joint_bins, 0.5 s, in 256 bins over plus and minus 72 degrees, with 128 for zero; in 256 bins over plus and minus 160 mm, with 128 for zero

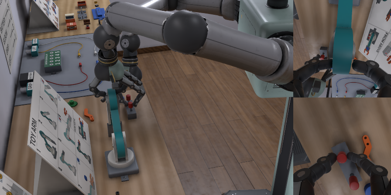R joints 87 39 -89 102 -73 3 162, 539 -104 64, 5 30 -95, 99 -15 0, 17, tips 0 -18 145, 23 103 129, 0 16 147, -23 103 129. L joints 120 23 -114 90 -64 30 -7, 588 63 206, 5 -23 -97, 98 21 0, 29, tips 0 25 130, 23 -102 129, 0 -21 131, -23 -103 129. Torso joints 663. Base. Camera 442 1162 876, 2 -85 -53, -100 0 -4

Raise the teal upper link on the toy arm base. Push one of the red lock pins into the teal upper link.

128 128 128 128 128 128 128 0 128 149 117 128 122 133 128 98 109 128 122 133 128 128 128 128 128 128 128 8 128 117 121 128 134 133 128 144 116 128 135 134 128 128 128 128
